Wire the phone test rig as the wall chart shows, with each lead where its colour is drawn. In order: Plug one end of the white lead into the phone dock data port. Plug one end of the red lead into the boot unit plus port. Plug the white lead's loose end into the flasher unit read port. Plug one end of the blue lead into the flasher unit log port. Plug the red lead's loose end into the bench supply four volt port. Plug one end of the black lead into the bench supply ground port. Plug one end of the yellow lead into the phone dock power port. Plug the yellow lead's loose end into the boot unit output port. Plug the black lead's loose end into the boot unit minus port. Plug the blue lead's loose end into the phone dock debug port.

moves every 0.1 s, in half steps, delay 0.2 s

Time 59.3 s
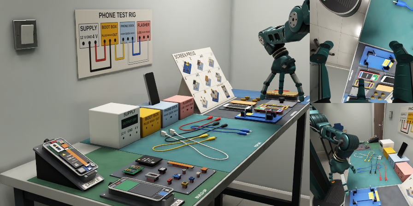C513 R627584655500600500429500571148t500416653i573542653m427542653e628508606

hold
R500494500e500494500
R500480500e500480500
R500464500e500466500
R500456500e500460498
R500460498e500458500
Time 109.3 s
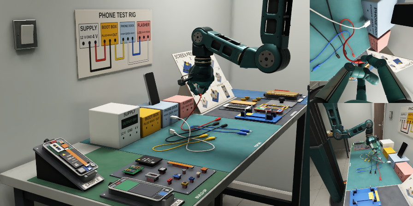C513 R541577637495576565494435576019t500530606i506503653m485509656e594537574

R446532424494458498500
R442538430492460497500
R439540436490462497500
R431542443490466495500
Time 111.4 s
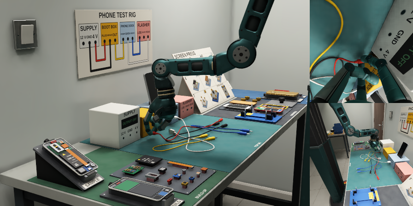C513 R498605606466587536440450563019t500530607i506503653m485509656e570533580

R501494516502500502500
R493496513
R489498509
R488500507
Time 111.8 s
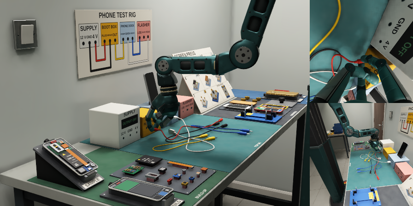C513 R499603610464585537441448561019t500530607i506503653m485509656e572534581

R490500507
R490500507
R492500505
hold
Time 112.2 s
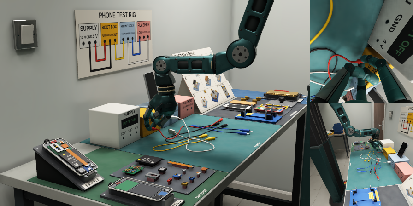C513 R497603612463585537441448561019t500530606i506503653m485509656e570533582

hold
hold
R490500507
R487498509
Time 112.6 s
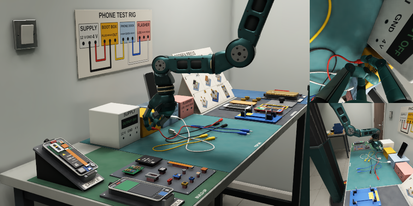C513 R497603612464585537441448561019t500529607i506503652m485509656e569533582

hold
hold
R494502506
R496500504
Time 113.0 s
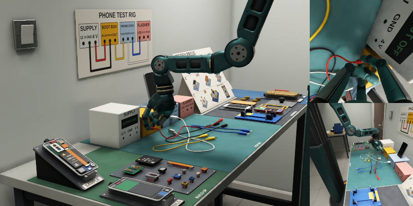C513 R496603612464585537441448561019t500530606i505503652m485509656e568533582

R496500504
hold
hold
hold
